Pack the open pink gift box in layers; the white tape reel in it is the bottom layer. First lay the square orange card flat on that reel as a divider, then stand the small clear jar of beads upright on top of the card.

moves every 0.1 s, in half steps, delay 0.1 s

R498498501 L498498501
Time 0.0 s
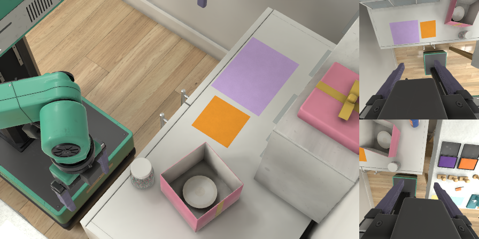C562 R460725331500600500439500421080e387677340 L520702430500600500439500421080e479657490

R505502507497496500500
R515508514496488498495
R527516525492480496500
R536522533489474495492
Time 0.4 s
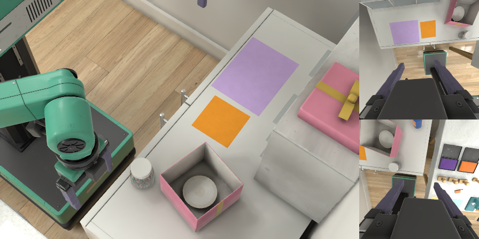C562 R462727333501600498444499417077e388677341 L520702429500600500439500421080e479657490

R541524537487470495500
R544524538487468495497
R544524538487468495500
R544524538487468495497e532502511
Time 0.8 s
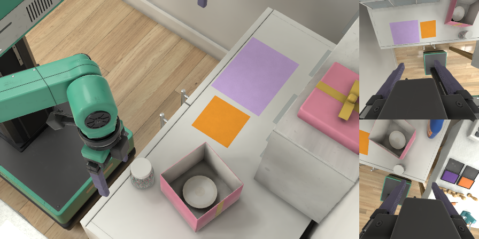C562 R472732341505599489464491407069e393678342 L520702430500600500439500421080e479657490

R544526538488468494500e531500513
R544526538488468494497
R545524539487468495500
R545524539487468495497
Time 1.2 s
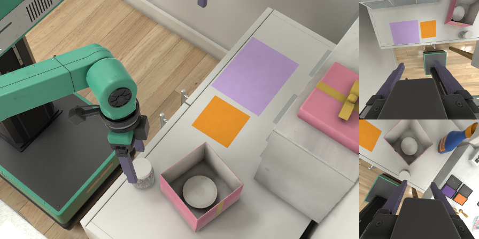C562 R482738349512597481488483402063e400679344 L520702430500600500439500421080e479657490

R544524538488468494500
R544524538487468492497
R544524538487468492500
R545524539488468494497e532508521
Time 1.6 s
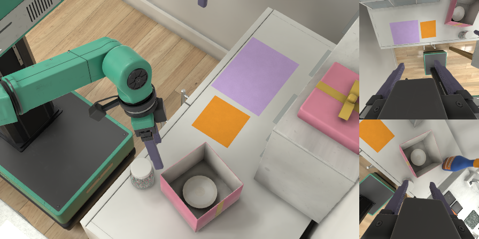C562 R493744358521595476511473404057e408681348 L520702430500600500439500421080e479657490

R545524539487468495500
R545524539487468495496
R545524539488468494500
R544522538488468494497
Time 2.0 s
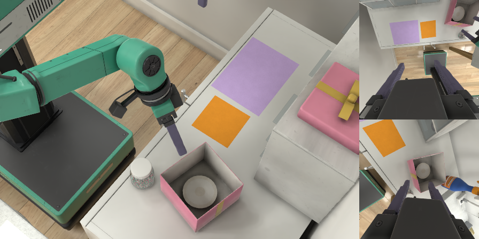C562 R503750366531591473533463413050e416684353 L520702430500600500439500421080e479658490

R544522538487468492500
R545524539487468492497
R545524539488468494500e528514529
R545524539487468495497
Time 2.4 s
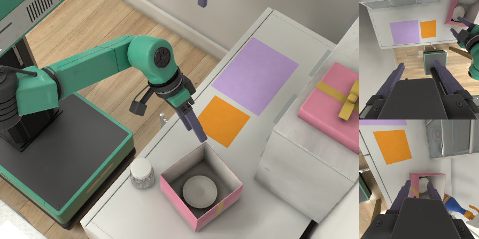C562 R514755375541587473551454427044e422688358 L520702430500600500439500421080e479657490

R545522539485468493500
R545522539488468494497
R545522539488468494500
R543522540487468492497
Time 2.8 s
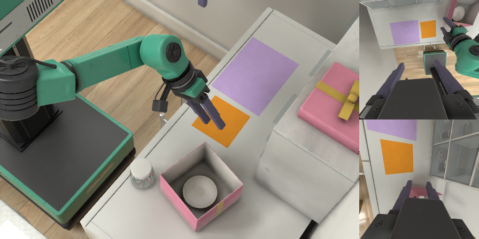C562 R524761384550583476565446447038e428692365 L520702430500600500439500421080e479657490

R543522540487468492500
R545524539488468494497
R544530538488468494500
R541538534488470494500
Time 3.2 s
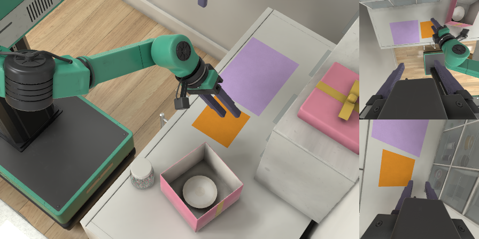C562 R535767393558579481573439469032e433698374 L520702430500600500439500421080e479657490

R532542524492480496500e510558542
R519540509495490496500e501558529
R506528498e499540516
R499510496
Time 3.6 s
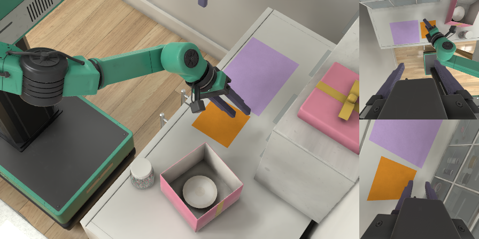C562 R541776398562577485575436483032e435709382 L520702430500600500439500421080e479657490

hold
hold
hold
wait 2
R493498497
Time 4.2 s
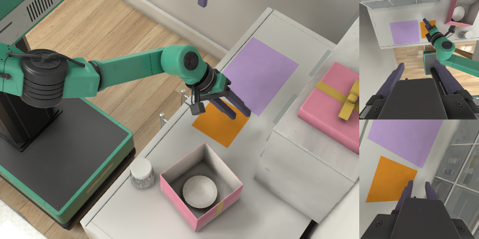C562 R541777397563577485575436483032e435711383 L520702430500600500439500421080e479657490

hold
hold
hold
R497512502
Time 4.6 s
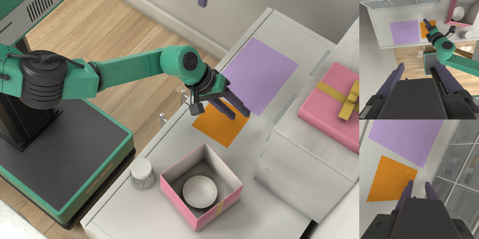C562 R541777397563576485574436483032e435711382 L520702430500600500439500421080e479657490

R495528503503500500500
R495530503
R491524501
R474514498e493514476
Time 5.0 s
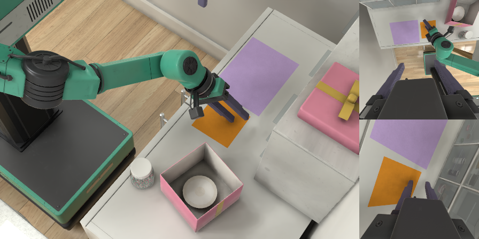C562 R540782398562577486575436482032e435714384 L520702430500600500439500421080e479657490

R454510498e483508448
R437508498
R427510497
R424510500
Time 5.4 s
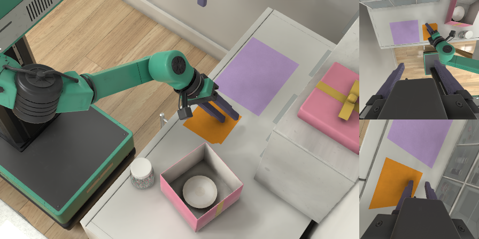C562 R533782398563576485574435482031e432715374 L520702430500600500439500421080e479657489

R425508501
R434510500
R447506501
R464496501500502503500
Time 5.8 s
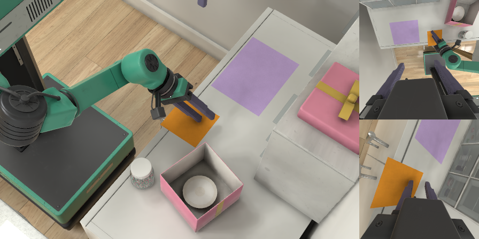C562 R519782398564576486574435482031e426714362 L520702430500600500439500421080e479657489

R478484503500504500500e497488492
R474472511497510492500e500488497
R461470518494516487500
R452480522493522483500
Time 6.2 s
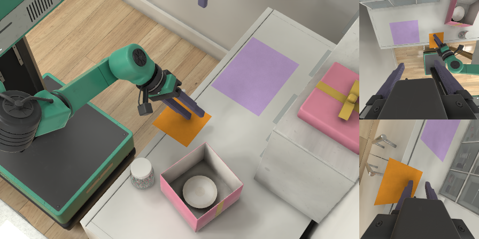C562 R512780399564574483572433480032e424712360 L521702430500600500439500421080e479657490

R447490522492524481500 L496498501
R445494522491524480500
R445498522491526480500
R449506521492524481500
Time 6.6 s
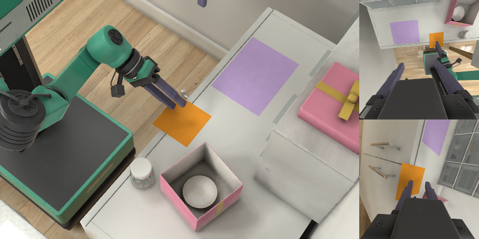C562 R501777404570564467558423473032e425717363 L520702430500600500439500421080e479657490

R455512519490522483500e514532544
R466518514491518487500
R478522511494512492500
R489516505497506495500
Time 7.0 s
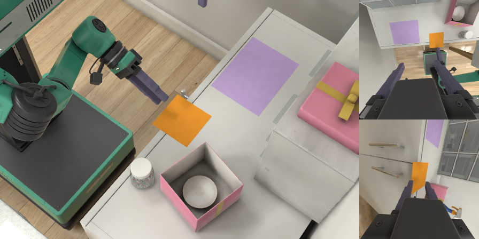C562 R492779408571552452543415470032e427724371 L520702430500600500439500421080e479657490

hold
hold
hold
R509506491
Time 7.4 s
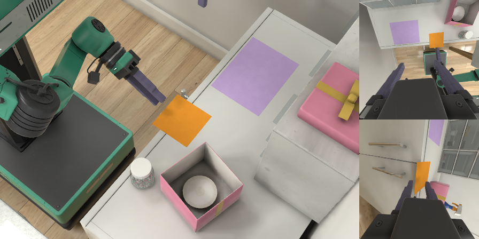C562 R491782409570550449541413471032e428726374 L520702430500600500439500421080e479657489

R518514485
R523518481500502500500
R525518480
R525516483
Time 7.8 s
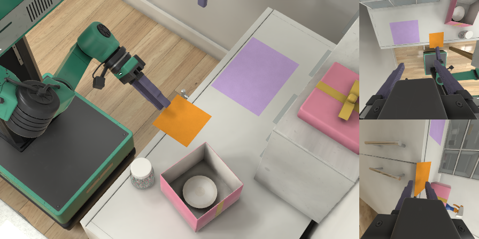C562 R495784406570550449540413471032e427726374 L520702430500600500439500421080e479657490

R520510486500500500488
R509488491
R502464496503500500485
R502452496e504474485
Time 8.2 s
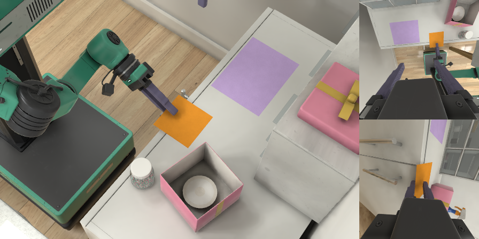C562 R499786403569550448540413470020e428726374 L520702430500600500439500421080e479657490

R504454495501500502500e505472487
R504452495505500507500
R502452499508500511495
R497462500508500511500
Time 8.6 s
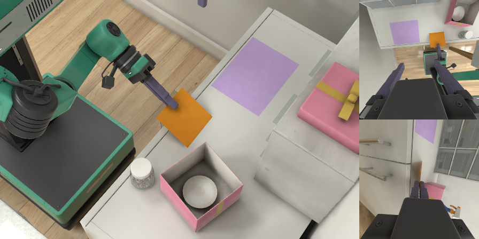C562 R501775402568553450542415469002e428721370 L520702430500600500439500421080e479657490

R496472501506500508500
R497484500503500505500
hold
hold
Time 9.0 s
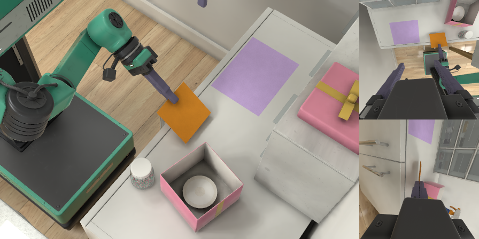C562 R500769402565560452548420465000e428718368 L520702430500600500439500421080e479657490

hold
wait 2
R497498502
hold
hold
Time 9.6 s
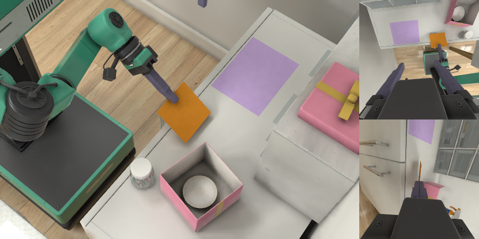C562 R500769403565560452548420465000e428718368 L520702430500600500439500421080e479657490

hold
R499478488503504500500
R502454474505506504500
R502434462507508507500
R503420452510512510500e491458470
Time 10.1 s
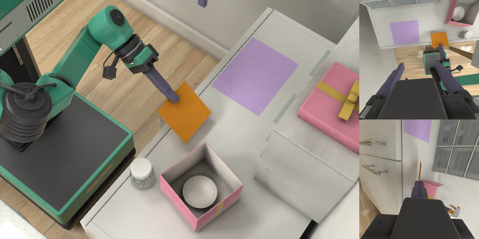C562 R501765400563561452548421462000e427716366 L520702430500600500439500421080e479657490

R504416446510514510500
R507418441510512510500
R512428430510512510500
R517442420509514513500
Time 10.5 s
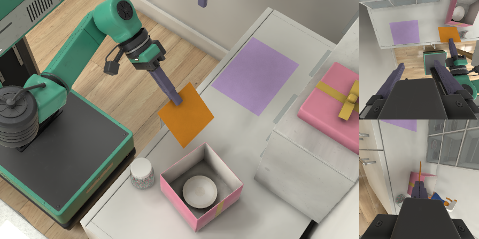C562 R502747389554570452550428452000e424707359 L520702430500600500439500421080e479658490

R520462410510514510500
R525480407509512509500
R526494406509512509500
R524502412507510507500
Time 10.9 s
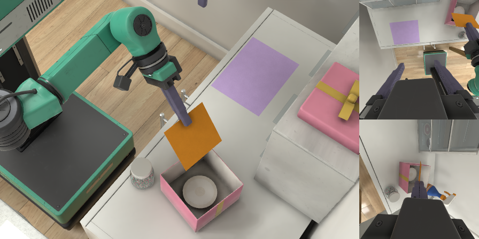C562 R507739370542577453551437442000e422703355 L520702430500600500439500421080e479658490

R519504430506508505500
R513504452
R505502477500502500500
hold
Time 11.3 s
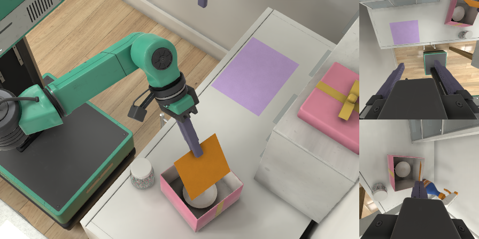C562 R512740354535582455550443435000e422702355 L520702430500600500439500421080e479658490

hold
hold
R499520498
R504542495
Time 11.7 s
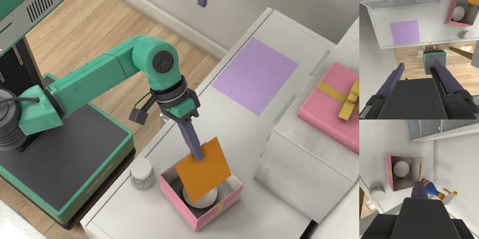C562 R512740353535582454550442435000e422702355 L520702430500600500439500421080e479658490

R507560493500498500500e502518503
R507570493
R504562492
R503548493
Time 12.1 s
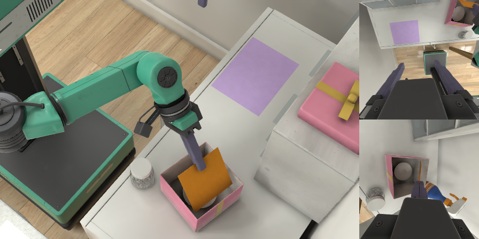C562 R514752352535582455551443436000e422707356 L520702430500600500439500421080e479657490

R503540493
R501538494
R501534494
R502530496500500500512
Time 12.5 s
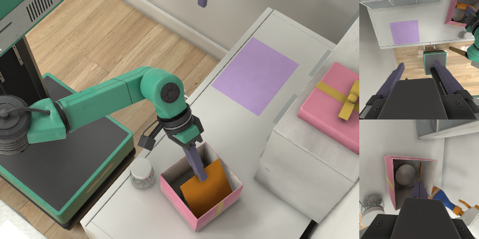C562 R515763350535582455551442436000e422711357 L520702430500600500439500421080e479657490

R502516496504500502500
R500506497508500504517
R495502503510500508500
R490502510511500509504
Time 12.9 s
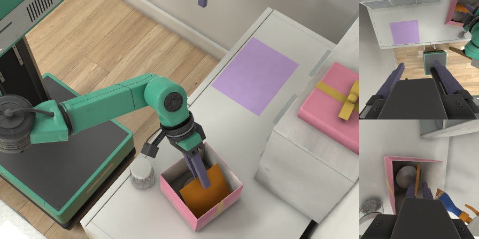C562 R516767349534584457552445434017e423713359 L520702430500600500439500421080e479657490

R486502512511500509500
R486502515511500509503
R484494516511500509500
R484484516513500508500
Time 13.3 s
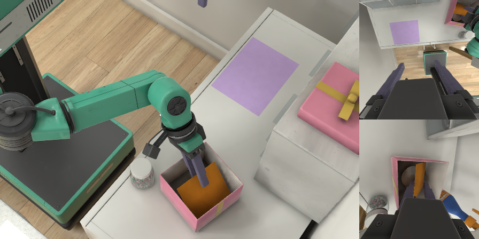C562 R514768352527589464555455430024e424712360 L520702430500600500439500421080e479657490

R483476514509500506500
R488470511
R503484490501500502500
R521504471
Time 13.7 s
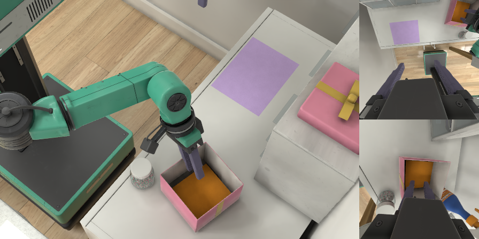C562 R512764355524592470557462427024e424710359 L520702430500600500439500421080e479657490

R528520463
R526526464
R515536477
R503542490
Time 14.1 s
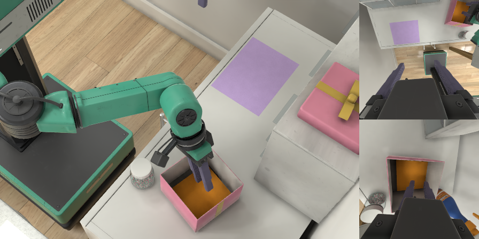C562 R517767348523593471557463427024e428710366 L520702430500600500439500421080e479657490

R494542502
R490538507
R486528512
R484520516e490506485
